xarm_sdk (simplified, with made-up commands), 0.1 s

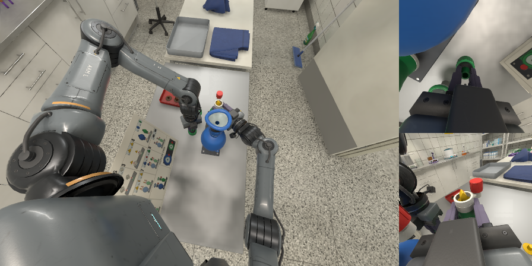R 516 273 923, 6 99 -14, 100 -6 0, 38. L 381 318 796, 0 0 -100, -94 34 0, 20. Base. Head 49 67. Camera 198 44 1509, 25 29 -92, 76 -65 0
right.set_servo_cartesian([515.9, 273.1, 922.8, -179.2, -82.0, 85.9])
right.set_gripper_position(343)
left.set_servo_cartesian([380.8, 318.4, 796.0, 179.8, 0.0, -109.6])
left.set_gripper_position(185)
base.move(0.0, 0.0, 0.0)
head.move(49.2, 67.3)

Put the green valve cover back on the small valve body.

right.set_servo_cartesian([516.1, 273.1, 922.7, -179.9, -82.0, 86.6])
right.set_gripper_position(0)
left.set_servo_cartesian([380.8, 318.4, 809.5, 179.8, 0.0, -109.3])
left.set_gripper_position(0)
head.move(49.1, 67.3)
